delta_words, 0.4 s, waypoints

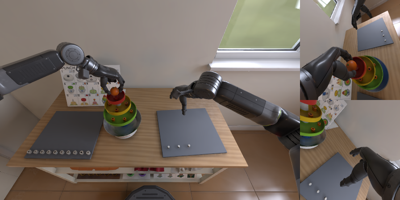R 139 449 401, 0 100 0, -34 0 94, 96, tips 15 -11 123, 23 105 124, 6 105 126, -10 40 66, -21 39 60. L -168 381 426, -1 100 0, -88 -1 -47, 35, tips 15 -22 124, 24 -72 126, 6 -73 125, -10 -42 56, -22 -41 51. Base. Head 0 46. Camera 1460, 0 72 69, 100 0 0

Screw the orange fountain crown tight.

R right 0 tipaway 0i500501500m500500500r500500499l500500500 L down 2 away 2 cw 47 close 15t500486497i499507499m500507498r499499500l500499499 B500500500
